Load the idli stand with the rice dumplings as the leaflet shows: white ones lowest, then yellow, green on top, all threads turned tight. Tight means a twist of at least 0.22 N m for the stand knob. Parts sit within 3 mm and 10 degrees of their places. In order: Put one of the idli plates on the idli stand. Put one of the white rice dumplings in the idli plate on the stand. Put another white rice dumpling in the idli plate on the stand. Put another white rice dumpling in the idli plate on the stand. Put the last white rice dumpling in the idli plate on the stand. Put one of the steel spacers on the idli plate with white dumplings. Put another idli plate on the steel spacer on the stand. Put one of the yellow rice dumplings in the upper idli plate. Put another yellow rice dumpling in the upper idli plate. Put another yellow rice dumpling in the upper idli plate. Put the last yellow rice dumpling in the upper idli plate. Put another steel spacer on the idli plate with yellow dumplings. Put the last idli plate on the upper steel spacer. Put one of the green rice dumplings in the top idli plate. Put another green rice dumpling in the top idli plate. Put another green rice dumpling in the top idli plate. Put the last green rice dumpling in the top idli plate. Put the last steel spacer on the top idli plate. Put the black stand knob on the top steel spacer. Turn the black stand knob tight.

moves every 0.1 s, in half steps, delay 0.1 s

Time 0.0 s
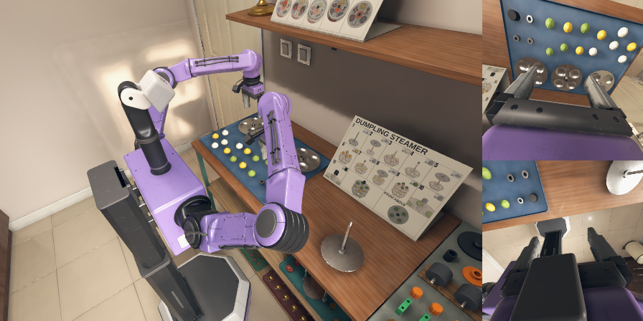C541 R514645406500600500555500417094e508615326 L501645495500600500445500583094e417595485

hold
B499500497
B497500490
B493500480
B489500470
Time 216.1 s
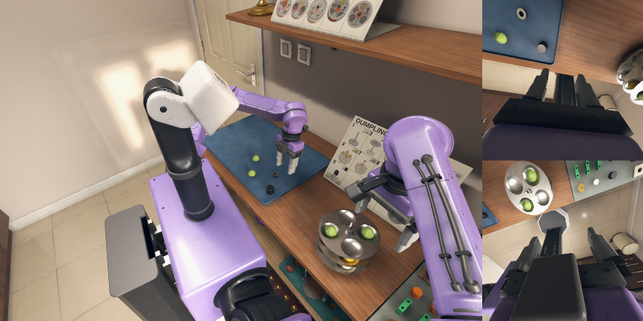C541 R559619325500600500543500409094e541589247 L524669429486598489558499419052e456606464

L446544631504496498500
L446548628504496498500
L446552628504496498500
L447556626504494498500
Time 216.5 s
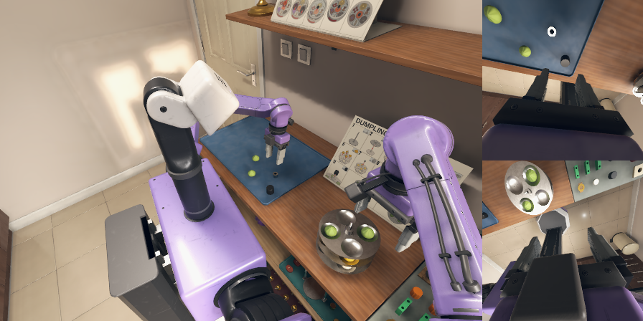C541 R559619325500600500543500409094e541589247 L516676450488599490560499420052e441613467

L449558627504494498500
L448562625504496498500
L448562625504496498500
L448562625504496498500
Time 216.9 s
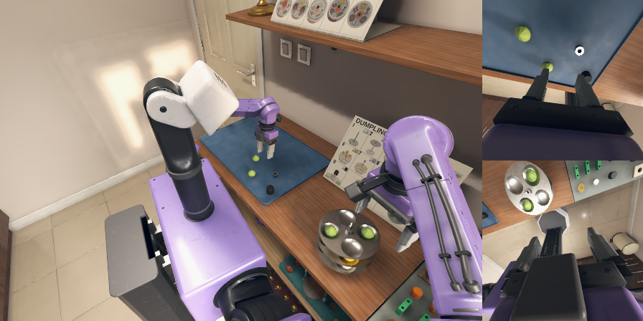C541 R559619325500600500542500409094e541589247 L508685470490599491562499422052e431620468

L450562621504494498500
L453562614
L464560587
L475554558503498499500
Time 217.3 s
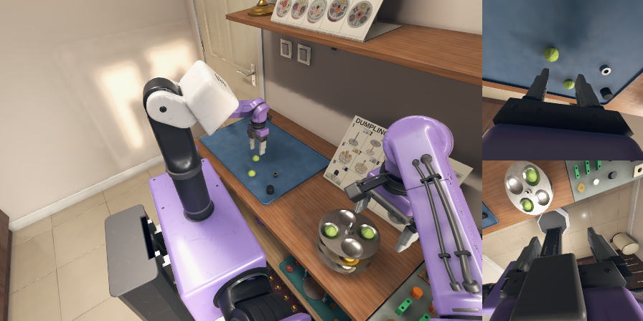C541 R559619325500600500542500409094e541589247 L500695489492599491564499424052e426625468

L487538530
hold
L497506505503500499500
hold
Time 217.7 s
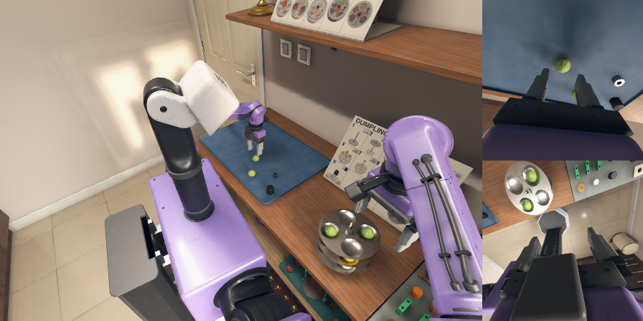C541 R559619325500600500543500409094e541589247 L498701494492599492565499424052e427626468

hold
hold
L502516501
L502530501
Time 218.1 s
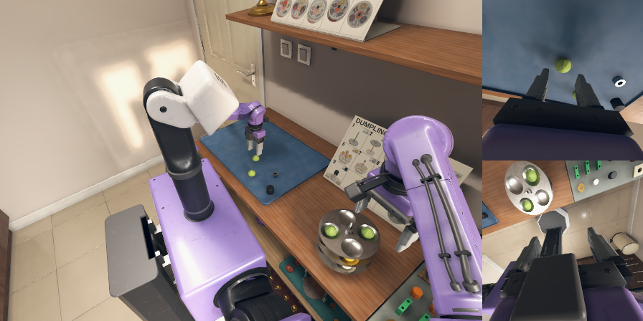C541 R559619325500600500543500409094e541589247 L497701495492599493565500424052e426626468

L500544500502500501500
L500548500
L500546500
L500542500
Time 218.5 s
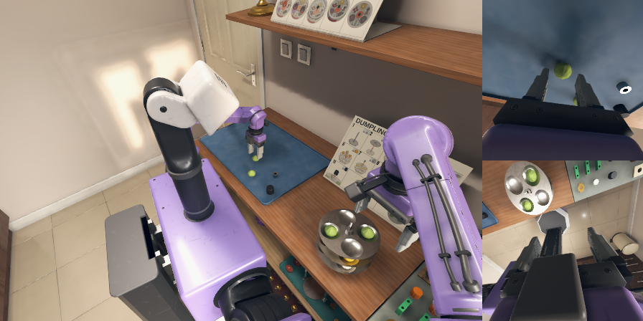C541 R559619325500600500543500409094e541589247 L498708495491599493565501424052e428626468

L500528500
hold
hold
L500500500501498498497
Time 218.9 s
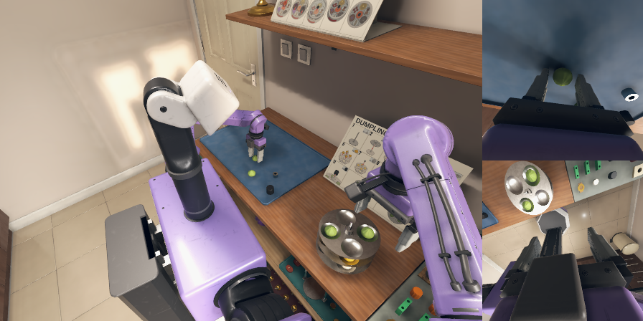C541 R559619325500600500543500409094e541589247 L498712495491599493565501424052e430626469

L500500500500498500496
hold
L500500500500500500497
hold
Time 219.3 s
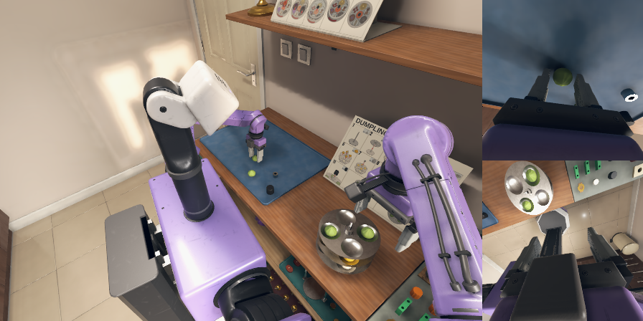C541 R559619325500600500542500409094e541589247 L498712495492599493565500424045e430626468

L498500499500500500497
hold
L500500500500500500497
hold
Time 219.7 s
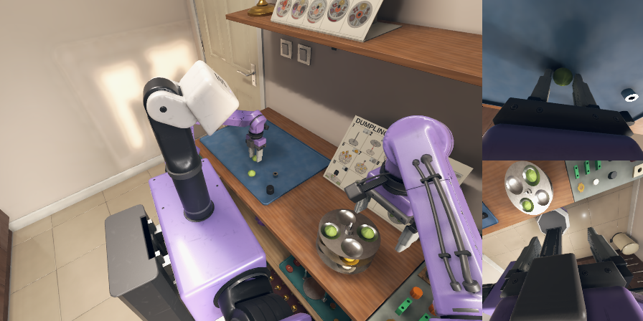C541 R559619325500600500542500409094e541589247 L498712495492599494565500424039e430626468

L500500500500500500497
hold
L500498500500500500497
hold
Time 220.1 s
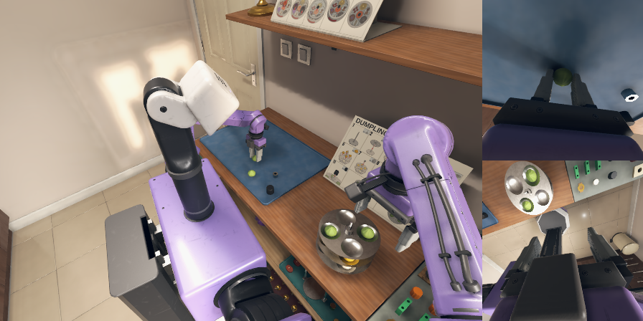C541 R559619325500600500543500409094e541589247 L498712495492599494565500424036e430626468

hold
L500500500500500500497
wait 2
L500480500500500500497
L501456498
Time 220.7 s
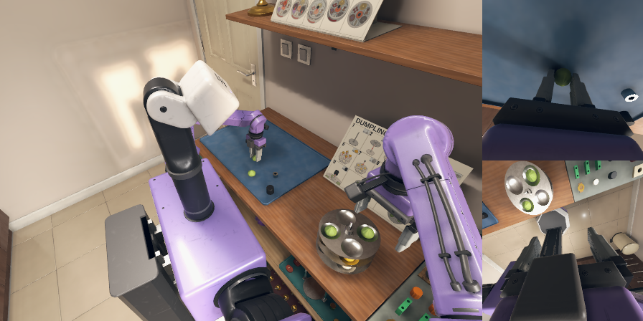C541 R559619325500600500543500409094e541589247 L498712495492599493565500424032e430626468

L506422492
L513400477
L528398449500500500497
L543408423
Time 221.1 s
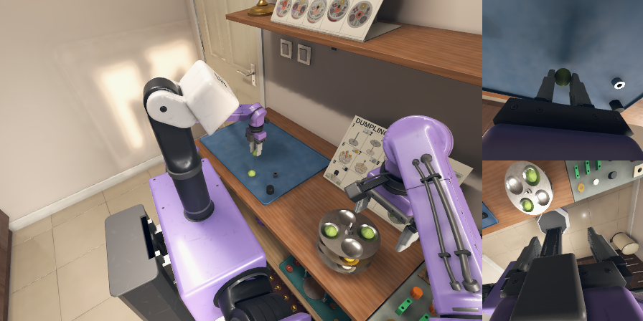C541 R559619326500600500542500409094e541589247 L499700493492600494565500424030e427626468

L555422402499498502500
L563432391
L565438385499498502500
L566442383500498500500
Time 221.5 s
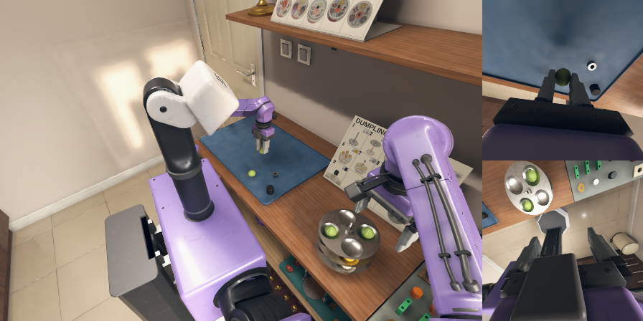C541 R559619325500600500542500409094e541589247 L508687478492599494566501425029e429622468

L566444383
L567446381498498499500
L567448381
L568452380497498501500
